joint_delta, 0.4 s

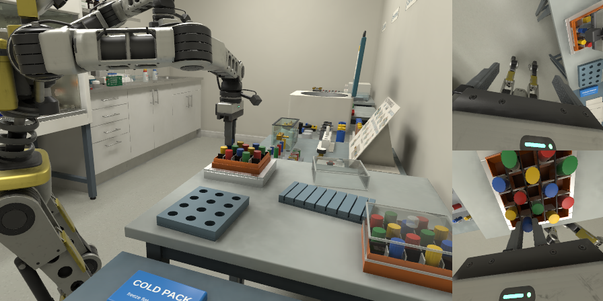R joints 95 31 -106 77 -82 78 -84, 529 -178 93, 0 0 -100, -78 -62 0, 20. L joints 119 17 -89 88 117 -100 73, 402 27 326, 0 0 -100, 0 -100 0, 110. Torso joints 434. Base. Camera 25 -983 337, 50 82 -28, 86 -51 3

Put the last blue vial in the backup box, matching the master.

R488498497496493488500512 B500500500
